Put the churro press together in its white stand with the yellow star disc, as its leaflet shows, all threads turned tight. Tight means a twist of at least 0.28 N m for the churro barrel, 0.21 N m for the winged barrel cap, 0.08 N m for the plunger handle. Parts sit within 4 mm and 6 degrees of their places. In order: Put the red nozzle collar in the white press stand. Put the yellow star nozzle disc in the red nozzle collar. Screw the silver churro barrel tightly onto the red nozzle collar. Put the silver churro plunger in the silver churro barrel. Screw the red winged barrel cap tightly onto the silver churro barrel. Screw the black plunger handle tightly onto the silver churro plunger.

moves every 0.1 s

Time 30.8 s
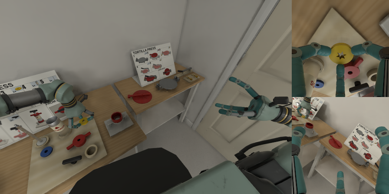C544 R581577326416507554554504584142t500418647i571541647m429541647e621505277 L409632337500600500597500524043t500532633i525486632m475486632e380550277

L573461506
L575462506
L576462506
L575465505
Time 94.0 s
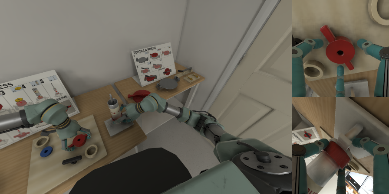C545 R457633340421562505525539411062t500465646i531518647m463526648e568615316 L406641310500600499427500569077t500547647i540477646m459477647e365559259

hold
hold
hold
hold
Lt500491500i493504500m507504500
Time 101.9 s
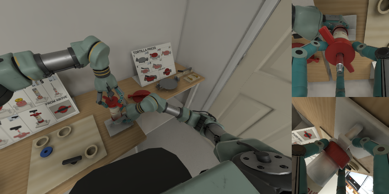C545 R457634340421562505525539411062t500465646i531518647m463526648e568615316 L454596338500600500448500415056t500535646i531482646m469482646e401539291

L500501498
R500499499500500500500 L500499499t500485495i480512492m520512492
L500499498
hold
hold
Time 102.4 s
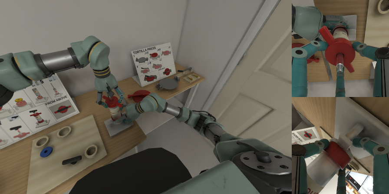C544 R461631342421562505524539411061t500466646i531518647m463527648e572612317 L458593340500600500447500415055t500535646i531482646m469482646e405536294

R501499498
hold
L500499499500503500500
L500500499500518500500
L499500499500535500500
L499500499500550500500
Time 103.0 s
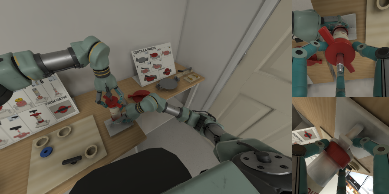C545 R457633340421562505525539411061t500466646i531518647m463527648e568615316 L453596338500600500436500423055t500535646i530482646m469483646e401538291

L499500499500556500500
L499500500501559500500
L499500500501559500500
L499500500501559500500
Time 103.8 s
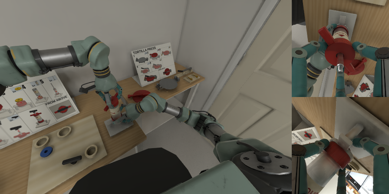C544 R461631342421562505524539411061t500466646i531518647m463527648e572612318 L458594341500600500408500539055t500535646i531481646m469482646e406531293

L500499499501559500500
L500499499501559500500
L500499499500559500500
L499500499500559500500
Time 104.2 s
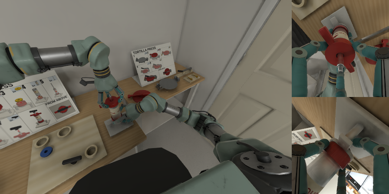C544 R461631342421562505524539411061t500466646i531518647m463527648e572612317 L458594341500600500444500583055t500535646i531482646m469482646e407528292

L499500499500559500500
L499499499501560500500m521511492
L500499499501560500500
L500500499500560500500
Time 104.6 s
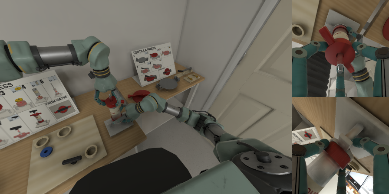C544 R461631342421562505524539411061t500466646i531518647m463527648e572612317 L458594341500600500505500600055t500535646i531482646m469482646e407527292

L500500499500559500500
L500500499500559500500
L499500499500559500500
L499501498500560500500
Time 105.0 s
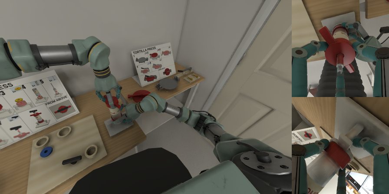C544 R461631342421562505524539411061t500466646i531518647m463527648e572612317 L458594341500600500564500577055t500535646i531482646m469482646e408525292

L499501499500560500500
L500501499500560500500
L499501499500559500500
L499501499500559500500
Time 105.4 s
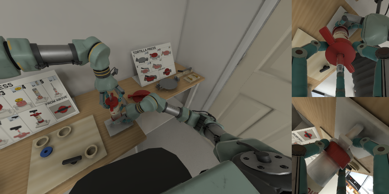C544 R461631342421562505524539411061t500466646i531518647m463527648e572612318 L458594341500600500599500514055t500536646i531483646m469482646e409524292

L499502499500559500500
L499502499500559500500i480511493m520511493
L499502499500559500500
L499502499500559500500
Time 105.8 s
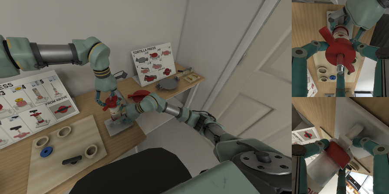C544 R461631342421562505524539411061t500466646i531518647m463527648e572612318 L458594341500600500587500451055t500536646i530482646m469483646e409523292

L499502499500560500500
L499502499500560500500
L499502499500560500500
L499503499500559500500
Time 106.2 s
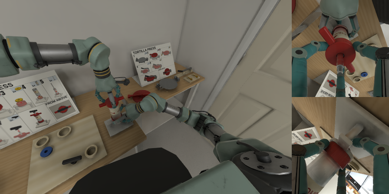C544 R461631342421562505524539411061t500466646i531518647m463527648e572612318 L458594341500600500540500408055t500536646i530482646m469483646e409522292

L499502499500556500500
L499502499500541500500
L499502499500524500500i481513493m521509493
hold
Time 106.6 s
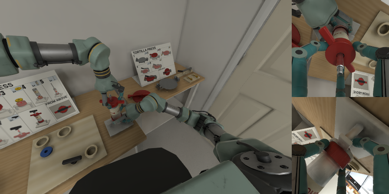C544 R461631342421562505524539411061t500466646i531518647m463527648e572612318 L458594341500600500491500400055t500536646i531482646m469483646e409522292

hold
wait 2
L499500499t500492498i489506497m510506497
L499501499t500499500i499500500m500501500
Lt500501500i501499500m499499500
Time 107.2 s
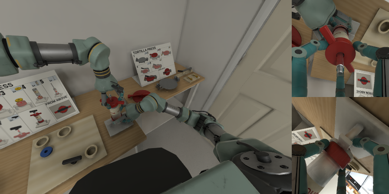C544 R461631342421562505524539411061t500466646i531518647m463527648e572612318 L458594341500600500488500401058t500537646i533483646m469482646e409522291

L499498499t500502500i502499500m498498500
L499489499t500503500i502498500m497498500
L500479499501496500500t500504500i503498500m496498500
L500478499501477500500
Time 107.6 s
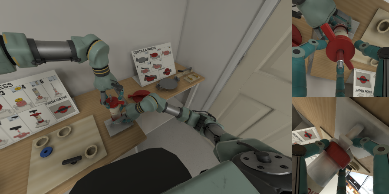C545 R457633340421562505525539411061t500466646i531518647m463527648e568615316 L453594339500600500490500400065t500541646i536481646m466480646e405523288

L500485498500456500500
L500494498500438500500i501499500m498499500
L499498499500430500500
L500499499500428500500i501499501
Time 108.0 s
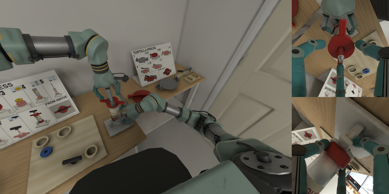C545 R457633340421562505525539411061t500466646i531518647m463527648e568615316 L453591339500600500552500414068t500542646i537480646m464479646e405522288

L500499499500427500500
L500499499500427500500
L500499499500427500500i500499500
L500499498500427500500m499500501
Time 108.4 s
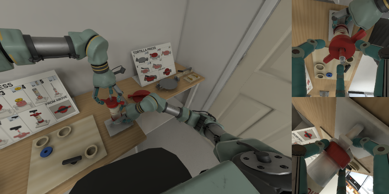C545 R457633340421562505525539411061t500466646i531518647m463527648e568615316 L453591339500600500597500477069t500542646i538479647m464479646e405522288

L500498498500427500500
L500498498500427500500
L500498498500427500500
L500499499500427500500
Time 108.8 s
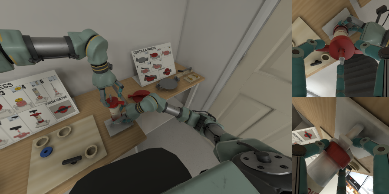C545 R457633340421562505525539411061t500466646i531518647m463527648e568615316 L453591339500600500584500554070t500542646i537478647m463479647e405523288

L500499499500426500500
L500499499500426500500
L500499498500426500500
L500499498500427500500
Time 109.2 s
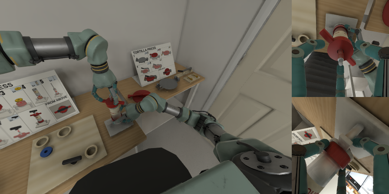C545 R457633340421562505525539411061t500466646i531518647m463527648e568615316 L453591339500600500519500598070t500542646i537478647m463479647e404524288

L501499498500427500500
L500499498499427500500
L500499499499427500500
L500499499500427500500
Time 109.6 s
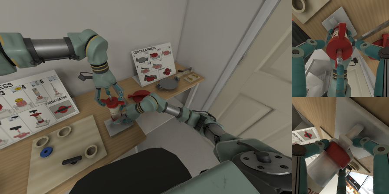C545 R457633340421562505525539411061t500466646i531518647m463527648e568615316 L453592339500600500443500582070t500542646i537478647m463479647e404525288

L500498499500427500500
L500498498500427500500
L500498498500427500500
L500499498500427500500
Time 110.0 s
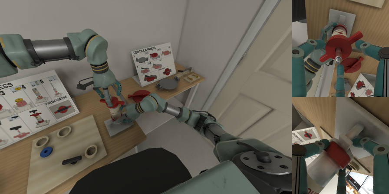C545 R457633340421562505525539411061t500466646i531518647m463527648e568615316 L453591339500600500404500527070t500542646i537478647m463479647e403527289

L500500498499430500500
L500506499499449500500
L500511499500470500500
L500514499
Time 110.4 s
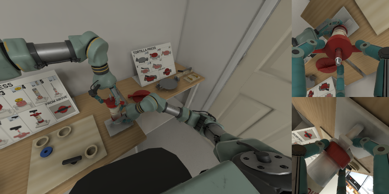C545 R457633340421562505525539411061t500466646i531518647m463527648e568615316 L453593339500600500406500465070t500542646i537478647m463479647e403529289

L501513498
L500508498
hold
hold
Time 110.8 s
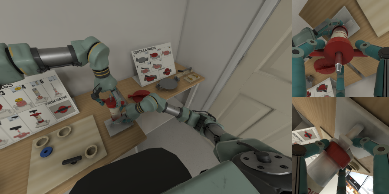C545 R457633340421562505525539411061t500466646i531518647m463527648e568615316 L453597339500600500407500462070t500542646i538478647m463479647e402531290

hold
Lt500496501i496502500m504502500
L500499499500501500500m505503500
L500499499500502500500t500495500i496503500
L500499499500503500500t500494500i500501500m505503500
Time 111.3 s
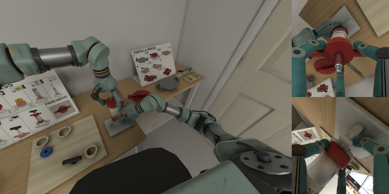C545 R457633340421562505525539411061t500466646i531518647m463527648e568615316 L453597339500600500407500463062t500538647i535480647m467481647e402531290

L500499499500503500500t500497499i497502499m503502499
L500499499500503500500t500492498i488507497m511506497
L500499498500506500500t500484495i478513493m520511492
L501500498500520500500t500478492i472517488m526515488
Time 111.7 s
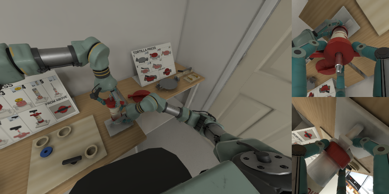C545 R457633340421562505525539411061t500466646i531518647m463527648e568615316 L453597339500600500405500468056t500534646i533480646m470483646e402531290

L501500498500536500500
L501500499501549500500i473516489m525513489
L501500499501556500500t500480493m526513489
L501500498500558500500
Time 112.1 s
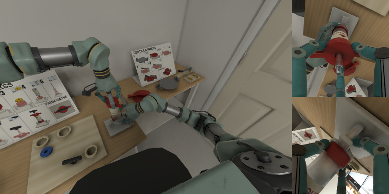C545 R457633340421562505525539411061t500466646i531518647m463527648e568615316 L453597339500600500402500518055t500534646i533480646m470483646e403530290

L501500498500559500500
L501500498500559500500
L501500498500559500500
L500500498500558500500
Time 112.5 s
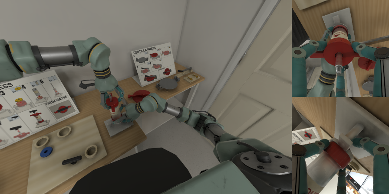C544 R461631342421562506524539411061t500466646i531518647m463527648e572612317 L458595341500600500427500568055t500534646i533480646m470483646e408526292

L500500498500558500500
L499501499500558500500
L500501499500559500500
L499500498500559500500
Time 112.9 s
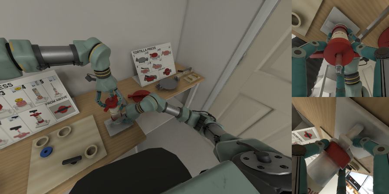C544 R461631342421562506524539411061t500466646i531518647m463527648e572612317 L458595341500600500490500599055t500534646i533480646m470483646e409525292

L499500498500559500500t500481493i474517489m527512489
L499500499501559500500
L499501499501559500500
L499501499501559500500
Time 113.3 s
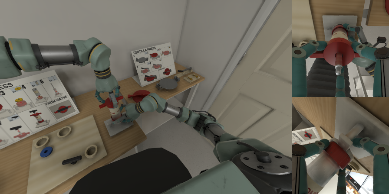C544 R461631342421562506524539411061t500466646i531518647m463527648e572612317 L458595341500600500552500585055t500534646i533481646m470483646e409524292

L498501499500558500500
L498501499500558500500
L498502500500558500500
L499502500501559500500
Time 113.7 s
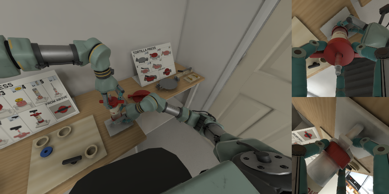C544 R461631342421562506524539411061t500466646i531518647m463527648e572612318 L458595341500600500593500538055t500534646i533481646m470483646e409523292

L499502500501559500500
L499502500501559500500
L498502500500558500500
L499502500500558500500
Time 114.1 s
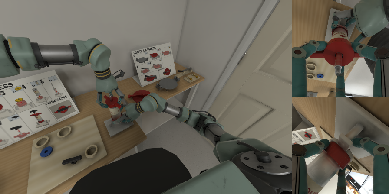C544 R461631342421562506524539411061t500466646i531518647m463526648e572612318 L458595341500600500598500483055t500534646i533481646m470483646e409523292

L499502501500559500500
L499503501501559500500
L499503501501559500500
L499503500501559500500
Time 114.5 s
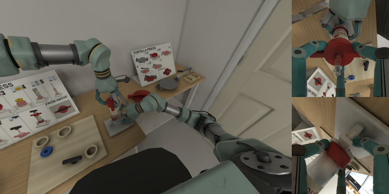C544 R461631342421562506524538411061t500466646i531518647m463526648e572612318 L458595341500600500569500427055t500534646i533481646m470483646e410522292

L500503500500559500500
L500503500500559500500
L500503500500558500500
L500502500500549500500
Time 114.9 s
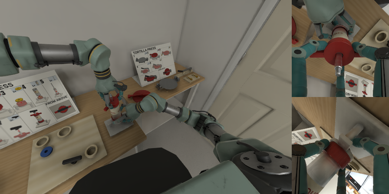C544 R461631342421562506524539411061t500466646i531518647m463526648e572612318 L458595341500600500504500400055t500534646i533481646m470483646e410522292

L500502500500532500500
L501502500
hold
hold
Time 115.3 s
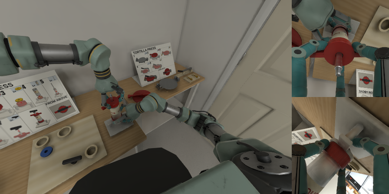C544 R461631342421562506524539411061t500466646i531518647m463527648e572612318 L458595341500600500483500401055t500534646i533482646m470483646e410521292

hold
L500500499t500485495i480512493m520508493
L501501500t500495499i493504499m507503499
Lt500501500i501500500m499500500
L501498500t500502500i502499500m498499500
L501489499t500502500i502498500m498498500
L501479499501496499500t500503500i503498500m497497500
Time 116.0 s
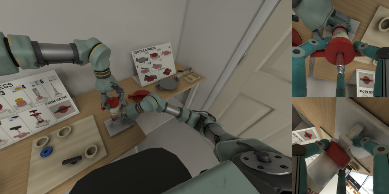C544 R461631342421562505524539411061t500466646i531518647m463527648e572612317 L458594341500600499483499401062t500539646i536480646m468482646e410521291

L501477499501478499500t500505500i503498500m495496500
L500484499500457500500t500505500i501499500
L500493499500440500500t500503500
L501497500500433500500i500499501
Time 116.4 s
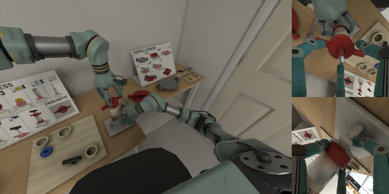C544 R461631342421562506524539411061t500466646i531518647m463527648e572612317 L458589341500600500527500404070t500543646i537479646m463479646e411518290

L501499500500430500500m499499501
L500499499500430500500
L500499498500429500500
L500499498500429500500
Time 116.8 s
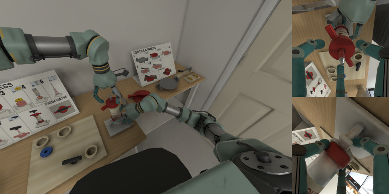C545 R457633340421562505525539411061t500466646i531518647m463527648e568615316 L454592339500600500587500450071t500543646i538478647m462478647e406521288

L500499498500429500500
L500499498500429500500
L500498498500429500500
L500498498500429500500
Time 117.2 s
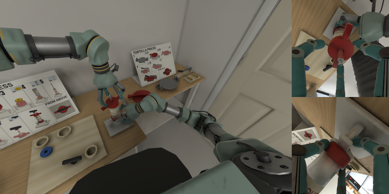C545 R457633340421562505525539411061t500466646i531518647m463527648e568615316 L454592339500600500597500525071t500543646i538478647m462478647e406522288

L500499498500429500500
L500499499500429500500
L500499499500429500500
L500500499500432500500
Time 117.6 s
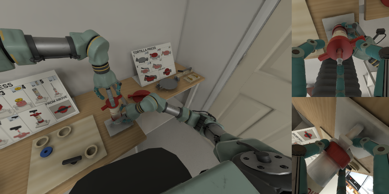C545 R457633340421562505525539411061t500466646i531518647m463527648e568615316 L454592339500600500551500586071t500543646i538478647m462478647e406522288

L500505498500450500500
L500511498
L500514498500489500500
L500513499
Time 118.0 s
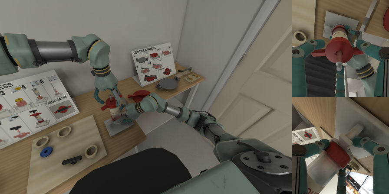C545 R457633340421562505525539411061t500466646i531518647m463527648e568615316 L454595339500600500520500598071t500543646i538478647m462478647e405524289

hold
L500504498
hold
hold
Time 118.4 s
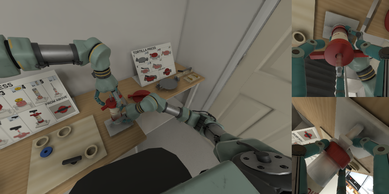C545 R457633340421562505525539411061t500466646i531518647m463527648e568615316 L453597339500600500519500598071t500543646i538478647m462478647e405526289

hold
Lt500496501i496502500m504502500
L500499499500501500500t500490501i495503500m505503500
L500498499500502500500t500495500
Lt500494500i495503500m505503500
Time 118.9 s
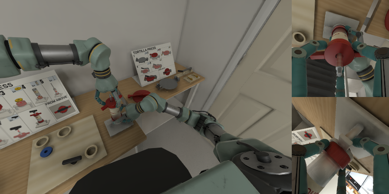C545 R457633340421562505525539411061t500466646i531518647m463527648e568615316 L454597339500600500521500598060t500536647i534481647m466480647e405526289

L500498499500503500500t500499500i498501500m501500500
L500499499500503500500t500493498i492504498m508504498
L500500499500506500500t500485495i482510493m519510493
L500502498500520500500t500478492i473516488m528516488
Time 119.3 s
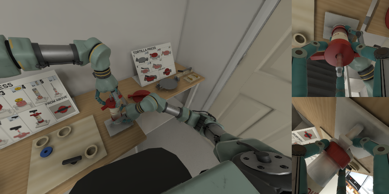C545 R457633340421562505525539411061t500466646i531518647m463527648e568615316 L453597339500600500525500597056t500533646i531481646m467481646e405526289

L500504498501537500500m528516488
L500505497501551500500i475516489
L500506497500558500500m527515489
L499505497500557500500t500481493i476515490m526514490
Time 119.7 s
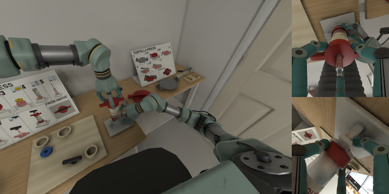C544 R461631342421562506524539411061t500466646i531518647m463527648e572612318 L458595341500600501570499571055t500533646i531482646m467482646e409523292

L499505497499548500500
L499505497500538500500t500480493m527514490
L499505497500531500500
L499505497500528500500t500479492i475515489m528515488
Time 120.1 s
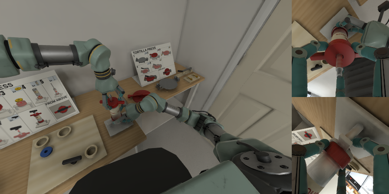C544 R461631342421562506524539411061t500466646i531518647m463527648e572612318 L458595341501600501594499535055t500533646i531482646m468482646e409523292

L498505497500527501500
L498505498500527501500
L498505498500527501500
L499506498499525500500
